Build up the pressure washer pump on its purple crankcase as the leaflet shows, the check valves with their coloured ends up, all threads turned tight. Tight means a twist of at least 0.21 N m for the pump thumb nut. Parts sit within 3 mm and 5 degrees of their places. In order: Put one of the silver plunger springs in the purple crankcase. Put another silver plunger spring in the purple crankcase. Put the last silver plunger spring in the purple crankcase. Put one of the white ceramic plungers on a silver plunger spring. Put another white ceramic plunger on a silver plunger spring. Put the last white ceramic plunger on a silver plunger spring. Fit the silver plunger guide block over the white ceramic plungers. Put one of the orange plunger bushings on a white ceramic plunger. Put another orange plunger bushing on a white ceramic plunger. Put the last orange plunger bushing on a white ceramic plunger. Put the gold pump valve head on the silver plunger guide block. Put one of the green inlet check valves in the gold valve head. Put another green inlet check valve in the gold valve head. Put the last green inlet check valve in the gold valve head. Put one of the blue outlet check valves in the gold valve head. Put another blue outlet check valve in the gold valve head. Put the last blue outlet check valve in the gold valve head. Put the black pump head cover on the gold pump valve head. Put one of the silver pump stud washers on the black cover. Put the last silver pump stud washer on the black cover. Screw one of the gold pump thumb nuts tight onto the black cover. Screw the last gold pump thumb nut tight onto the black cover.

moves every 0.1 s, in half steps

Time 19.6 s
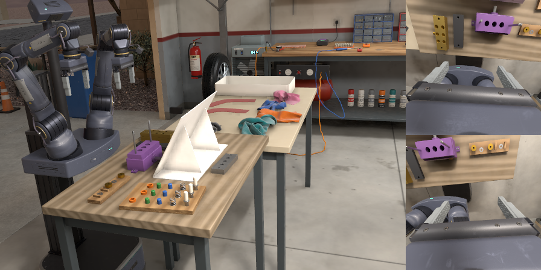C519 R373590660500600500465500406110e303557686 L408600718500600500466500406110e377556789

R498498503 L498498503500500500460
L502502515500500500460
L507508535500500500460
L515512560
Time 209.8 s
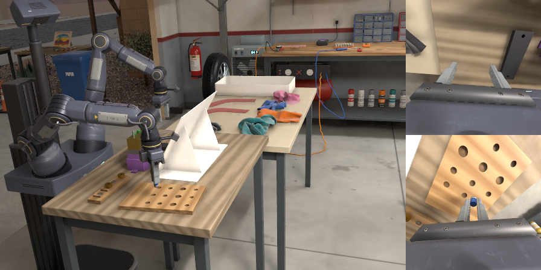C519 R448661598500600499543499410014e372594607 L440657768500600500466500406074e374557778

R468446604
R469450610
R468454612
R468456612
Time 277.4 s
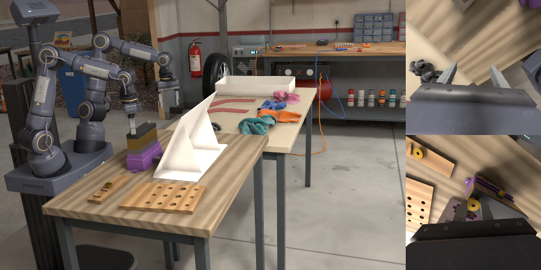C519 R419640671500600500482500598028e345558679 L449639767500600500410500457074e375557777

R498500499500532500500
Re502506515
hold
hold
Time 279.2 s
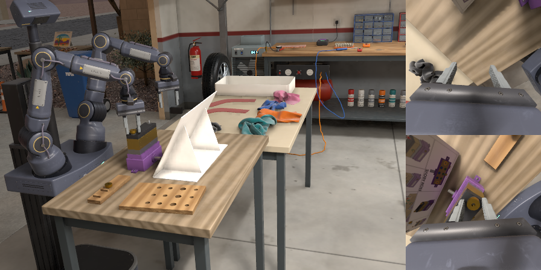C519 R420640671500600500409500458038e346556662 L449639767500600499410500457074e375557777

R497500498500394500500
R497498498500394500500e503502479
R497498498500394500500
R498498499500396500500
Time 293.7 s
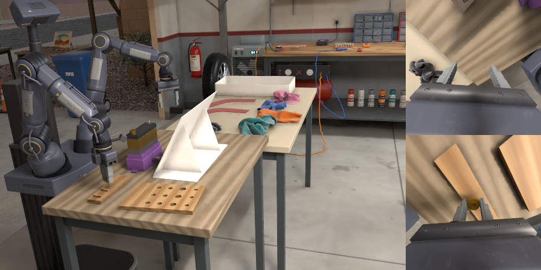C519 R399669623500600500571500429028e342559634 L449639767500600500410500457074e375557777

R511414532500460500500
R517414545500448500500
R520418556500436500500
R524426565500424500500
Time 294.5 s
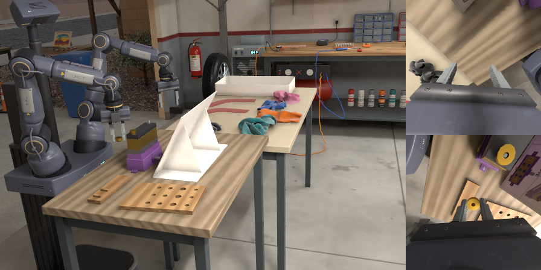C519 R410638649500600499596500529028e336556638 L449639767500600500410500457074e375557777

R533460589500400500500
R535464590503396499500
R535472590503398499500
R536476591501400498500
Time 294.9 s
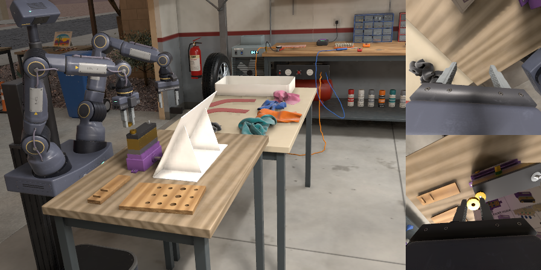C519 R418630669500600500548500587028e346558642 L449639767500600500410500457074e375558777

R535482593500406500500
R536488596500410500500
R534498595501418498500
R533506592501426498500
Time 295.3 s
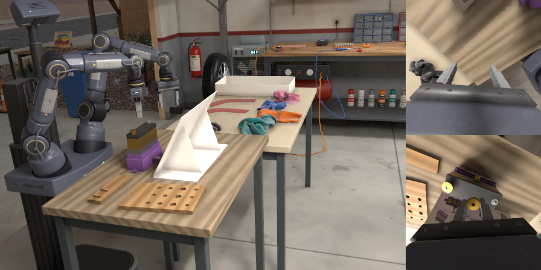C519 R426628690500600499483500599028e360562650 L449639767500600500410500457074e375558777

R528518577501438498500
R522528560500450500500e551530524
R512530535502466501500e546530497
R503526514503480499500e536528479
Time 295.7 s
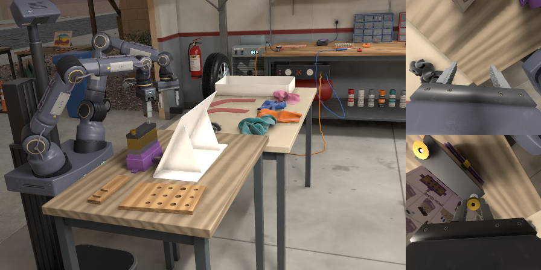C519 R432633704500600499447500585028e371569654 L449639767500600500410500457074e375557777

R499514502501490498500e519518483
R498504499
hold
R498498499500500500500
hold
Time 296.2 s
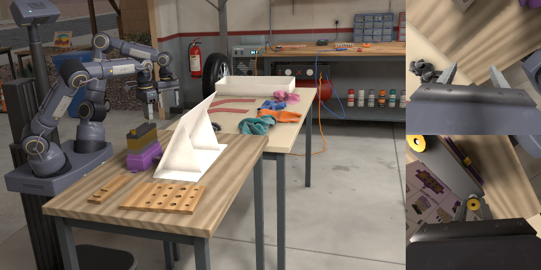C519 R432635705500600500443500582028e374571652 L449639767500600500410500457074e375558777

hold
R496500500
R496502500
R498504499
R498508499
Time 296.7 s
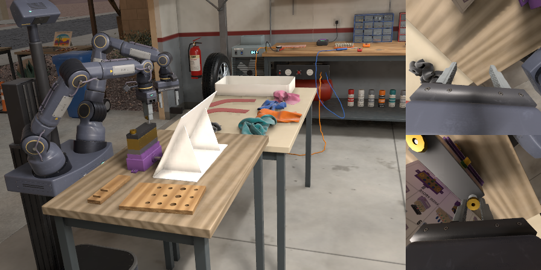C519 R432636705500600500443500582028e374571652 L449639767500600500410500457074e375558777

R497510498
R497508498
R497508498
R498508499
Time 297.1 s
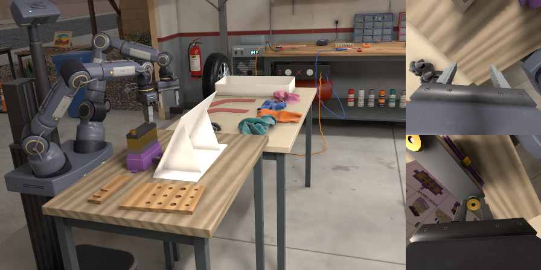C519 R432638705500600500443500582028e374571652 L449639767500600500410500457074e375558777

hold
R498498499
hold
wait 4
R498498499500544500500
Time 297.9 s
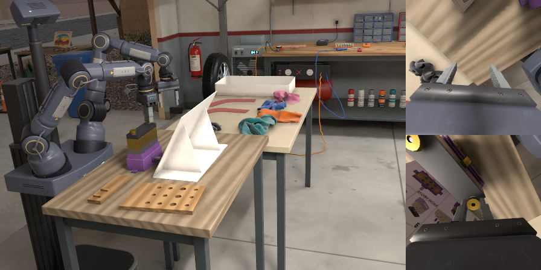C519 R432639705500600500447500585028e374571652 L449639767500600500410500457074e375558777

R497498498500590500500
R497498498500604500500
R497498498500606500500
R497498498500608500500
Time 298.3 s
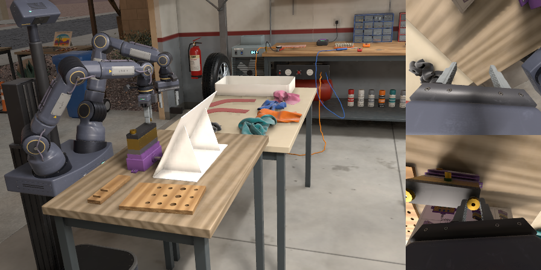C519 R432639705500600500522500598028e372569656 L449639767500600500410500457074e375558777

R497498498500606500500
R497498498500610500500
R497498498500608500500
R497498498500606500500
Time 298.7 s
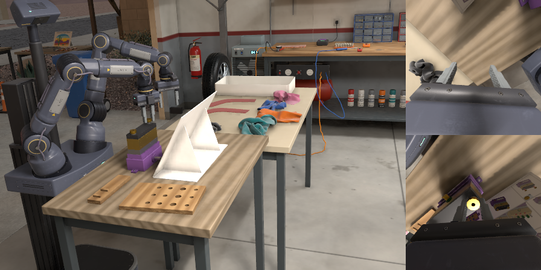C519 R432639704500600500586500551028e369567660 L449639767500600500410500457074e375558777

R496498500500608500500
R496498500498608499500
R496498500498608499500
R496498500500608500500e484492530
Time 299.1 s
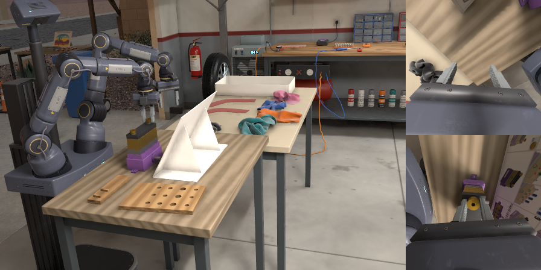C519 R432639704500600500596500473028e366565665 L449639767500600500410500457074e375558777

R496498500500608500500
R496498500500608500500
R496498500500608500500
R496498500500606500500
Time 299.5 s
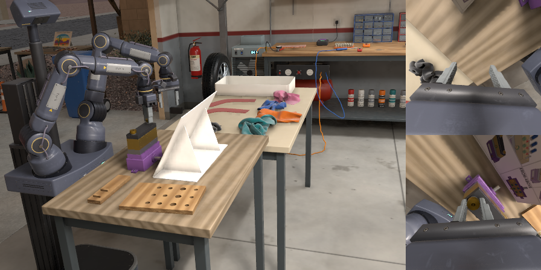C519 R432639705500600500547500412028e363564670 L449639767500600500410500457074e375557777

R496498500500608500500
R496498500500610500500
R496498500500608500500
R496498500500606500500
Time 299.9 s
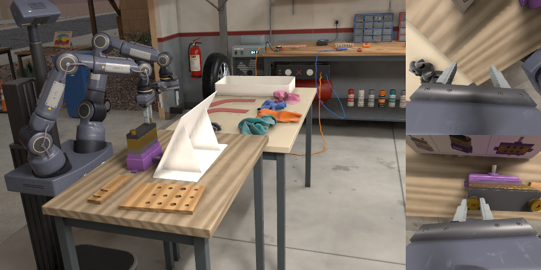C519 R432639705500600500468500405028e360563676 L449639767500600500410500457074e375557777

R496498500500608500500e487504537
R496498500500606500500
R497498501500610500500
R497498501500608500500
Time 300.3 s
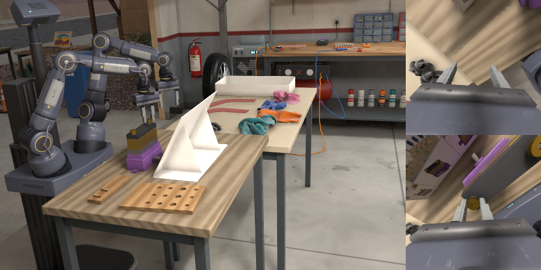C519 R432639705500600500409500458028e358564683 L449639767500600500410500457074e375558777

R497498501500606500500
R498498499500606500500
R498498499500606500500
R498498499500606500500
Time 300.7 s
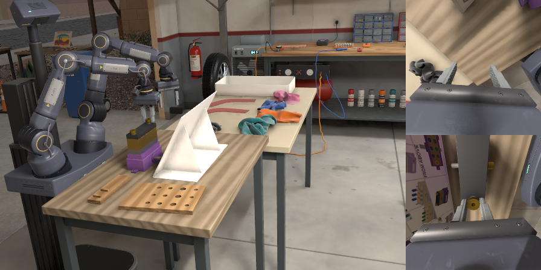C519 R432639705500600500407500536028e356566690 L449639767500600500410500457074e375558777

R497498498500608500500
R497498498500608500500e494516541
R497500498500604500510
R497498498500568500500
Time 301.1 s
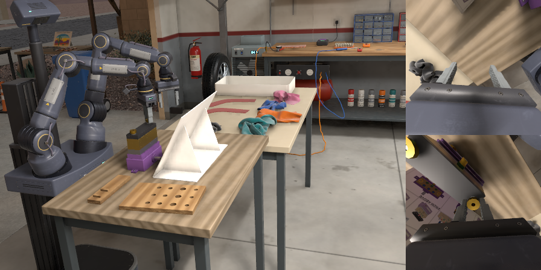C519 R432639705501600500457500590028e354569698 L449639767500600500410500457074e375558777

R497498498500532500500
R498498499500510500500
R498500499
hold
hold
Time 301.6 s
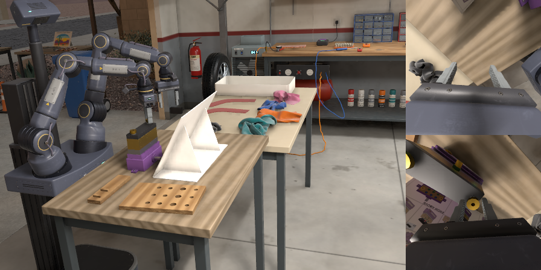C519 R432639705500600500465500594038e354569699 L449639767500600500410500457074e375558777

hold
hold
R497498498500456500500
R497498498500410500500
R497498498500394500500
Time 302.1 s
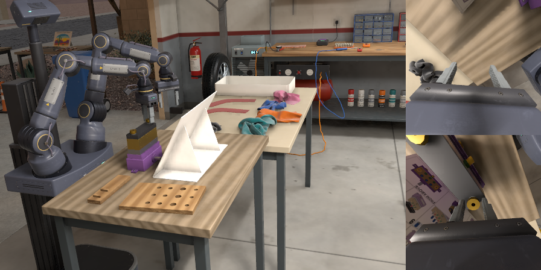C519 R432639705500600500429500570038e355568696 L449639767500600500410500457074e375558777

R497500498500394500500
R497498498500394500500
R497498498500394500500
R497498498500392500500
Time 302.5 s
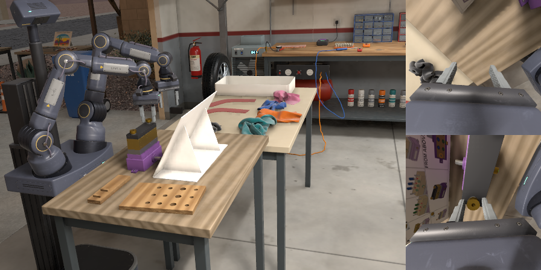C519 R432639705500600500400500497038e356565688 L449639767500600499410500457074e375558777

R497498498502394501500e509494473
R497498501502394501500
R497500501500390500500
R497500498500394500500
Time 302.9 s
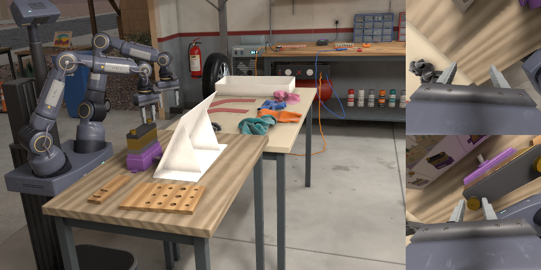C519 R432639705500600500433500426038e359564681 L449639767500600499410500457074e375557777

R497498498500394500500
R498498499501392498500
R498498499501390498500
R497500498500394500500
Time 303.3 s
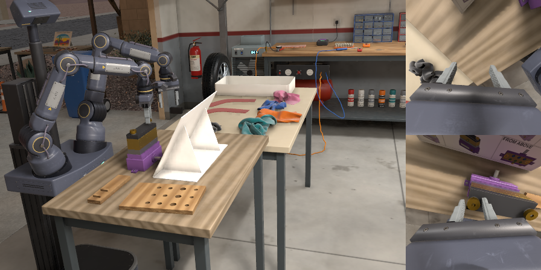C519 R432639705500600500508500400038e361563675 L449639767500600500410500457074e375557777

R497498498499392502500
R497498498500394500500
R498498499500394500500e510504480
R498498499500394500500
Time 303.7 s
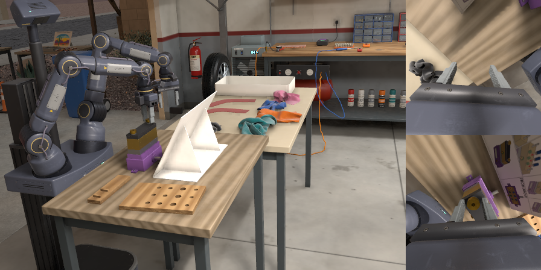C519 R432639705500600500577500436038e364564669 L449639767500600500410500457074e375558777

R497500501500392500500
R497500498500390500500
R497498498500392500500
R497498498500394500500
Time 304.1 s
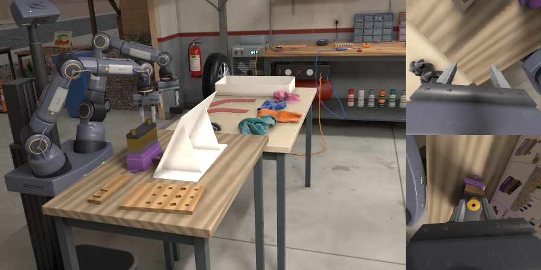C519 R432639705500600500599500512038e367565664 L449639767500600500410500457074e375558777

R497498498500392500500
R498500499500394500500
R498500499500394500500
R498498499500392500500e510508483
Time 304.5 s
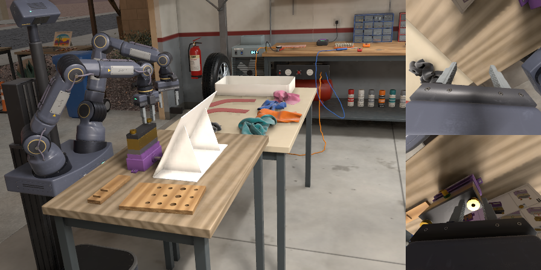C519 R432639705500600499560501580038e370568659 L449639767500600500410500457074e375558777

R497498498502392501500
R496498500502392501500
R498500499501392498500
R498500499501394498500
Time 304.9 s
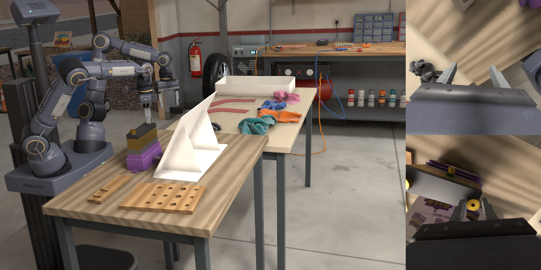C519 R432639705500600500483500598038e372570654 L449639767500600500410500457074e375558777

R497500498500400500481
R497498498500432500500
R497498501500468500500
hold
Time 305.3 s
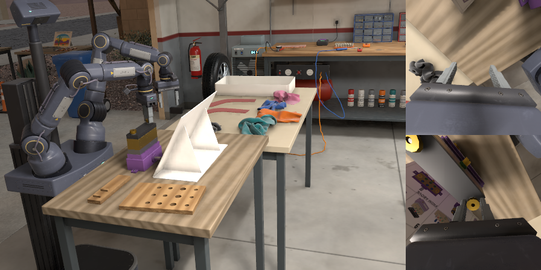C519 R432639705500600500443500582028e375572651 L449639767500600500410500457074e375558777

hold
hold
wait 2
R497500498500544500500
R497500498500590500500
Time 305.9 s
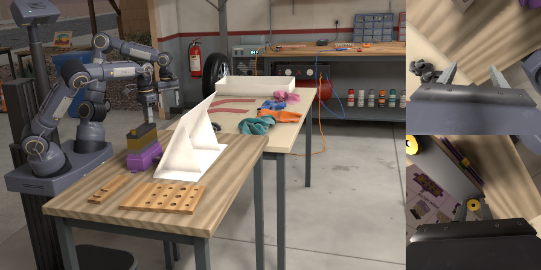C519 R432639705500600500454500589028e374571652 L449639767500600500410500457074e375558777

R497500498500606500500
R497500498500608500500
R497500498500608500500
R497500498500606500500
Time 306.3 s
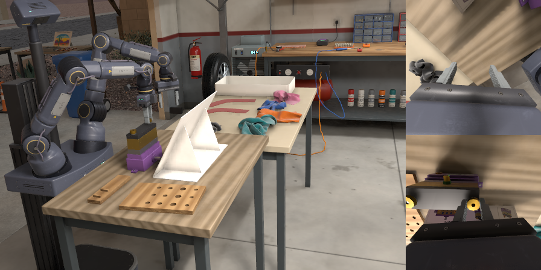C519 R432639705500600500532500595028e371569656 L449639767500600500410500457074e375558777

R497500498500608500500e484488527
R497500498500608500500
R497500498500608500500
R497500498500608500500
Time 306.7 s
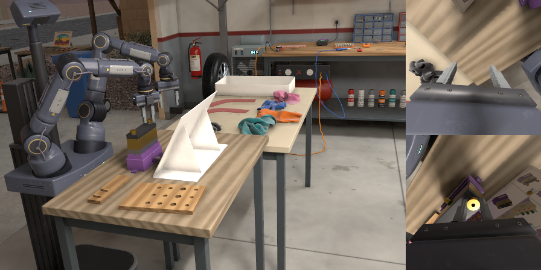C519 R432639705500600500591500541028e368566661 L449639767500600500410500457074e375558777

R497500498500606500500
R497500498500606500500
R497500498500608500500
R497500498499608502500
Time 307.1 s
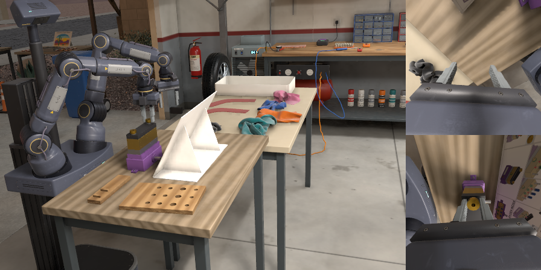C519 R432639705500600500593500464028e365565666 L449639767500600500410500457074e375558777

R497500498499608502500
R497500498500608500500
R497500498500610500500
R497500498500610500500e487498534
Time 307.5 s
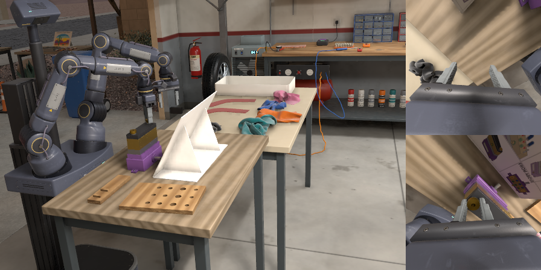C519 R432639705500600500537500407028e362564671 L449639767500600500410500457074e375558777

R497500498500608500500
R497500498499606502500
R497500498500606500500
R497500498500608500500
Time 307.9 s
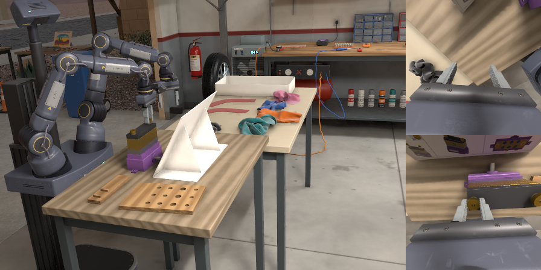C519 R432639705500600500459500409028e360564678 L449639767500600500410500457074e375558777

R497500498500608500500
R497500498500608500500
R497500498500608500500
R497500498500608500500e490508540
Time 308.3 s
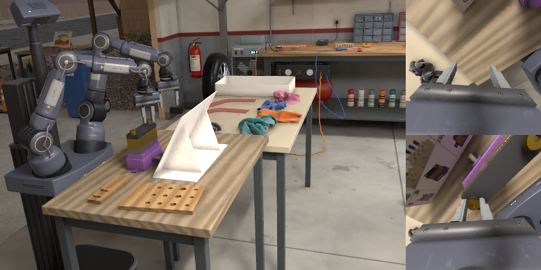C519 R432639705500600500406500467028e357564684 L449639767500600500410500457074e375558777

R497500498500608500500
R497500498500608500500
R497500498499608502500
R497500498499608502500
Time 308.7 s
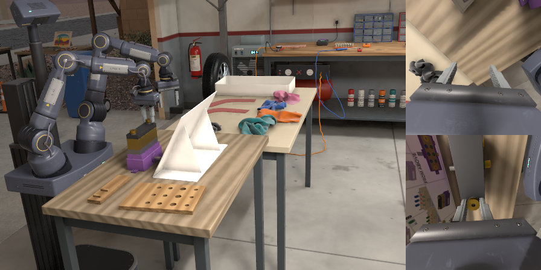C519 R432639705500600500411500546028e355566692 L449639767500600500410500457074e375558777

R497500498500608500500
R497500498500600500511
R497500498500568500500
R497500498500534500500
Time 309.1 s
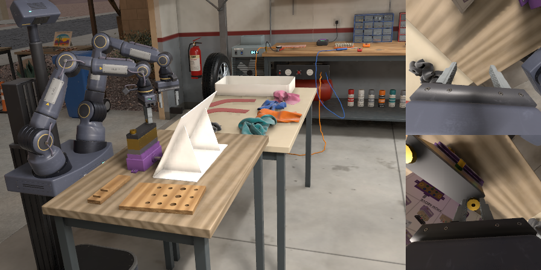C519 R432639705500600500460500592028e354569698 L449639767500600500410500457074e375558777

hold
R498498499
hold
hold
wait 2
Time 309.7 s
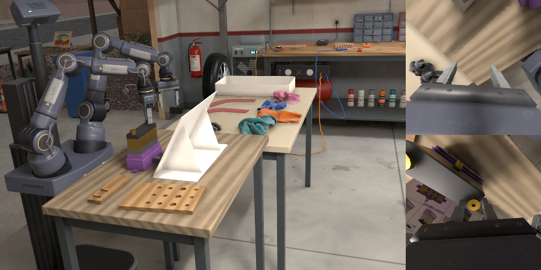C519 R432639705500600500465500594039e354569698 L449639767500600500410500457074e375558777

R498498499500456500500
R497498498500410500500
R497498498500394500500
R496500500500392500500e505490473
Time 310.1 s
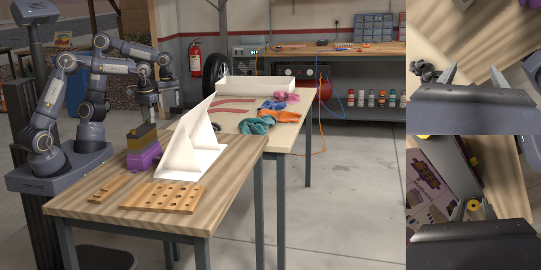C519 R432639705500600500422500563039e355567693 L449639767500600500410500457074e375558777

R498500499501392498500
R498498499501394498500
R497498498500392500500
R497498498500394500500
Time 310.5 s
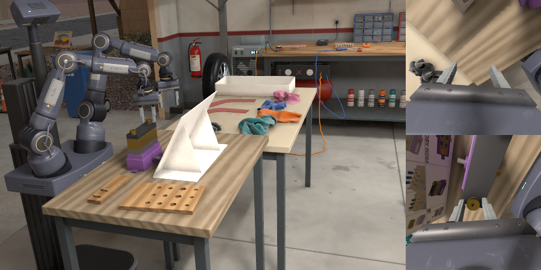C519 R432639705500600500401500487039e357565686 L449639767500600500410500457074e375558777

R498498499500392500500
R498498499500392500500
R498500499500394500500
R497500498500394500500e511498478
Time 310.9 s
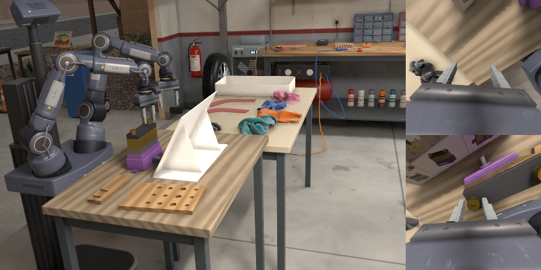C519 R432639705500600500441500419039e359564679 L449639767500600500410500457074e375558777

R497498498500392500500
R496498500500392500500
R497498498500392500500
R497498498500394500500
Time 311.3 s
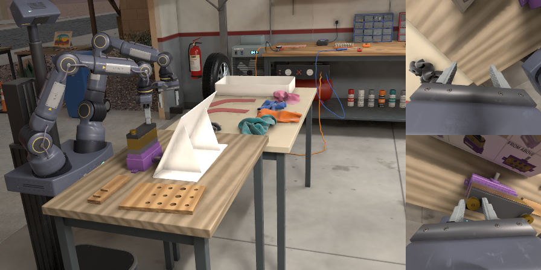C519 R432639705500600500518500402039e362564673 L449639767500600500410500457074e375557777

R498498499500394500500
R498500499500394500500
R498500499500392500500
R497498498500394500500
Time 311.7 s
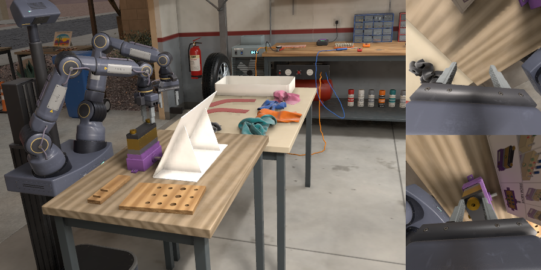C519 R432640705500600500584500445039e365564667 L449639767500600500410500457074e375557777

R497498498500394500500
R496500500500392500500
R497500501500394500500e510506483
R498498499500394500500
